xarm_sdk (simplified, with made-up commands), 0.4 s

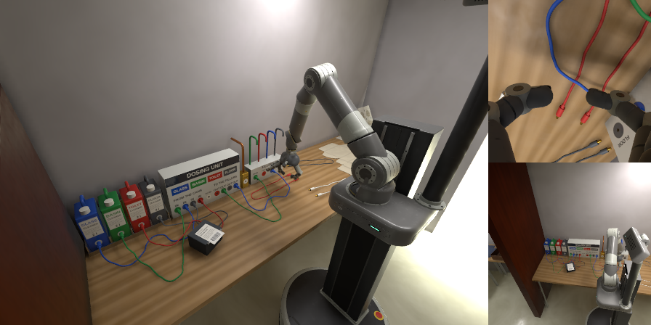R -74 -509 109, -6 -10 -99, 33 -94 8, 38, tips 0 -32 158, 30 125 157, 0 30 160, -30 124 157. Base. Camera 816 269 841, -51 -71 -48, -81 59 -1
arm.set_servo_cartesian([-73.7, -509.1, 109.3, 175.7, 5.1, 18.8])
arm.set_gripper_position(212)
arm.move_thumb(0.0, -31.7, 157.8)
arm.move_index(30.3, 125.1, 156.7)
arm.move_middle(0.0, 29.6, 159.8)
arm.move_ring(-30.3, 124.4, 157.2)
base.move(0.0, 0.0, 0.0)

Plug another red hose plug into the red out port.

arm.set_servo_cartesian([-172.4, -529.4, 95.6, 176.3, 4.7, 5.1])
arm.move_thumb(0.0, -32.3, 158.0)
arm.move_index(30.3, 125.0, 156.8)
arm.move_middle(0.0, 29.4, 159.7)
arm.move_ring(-30.3, 124.2, 157.9)
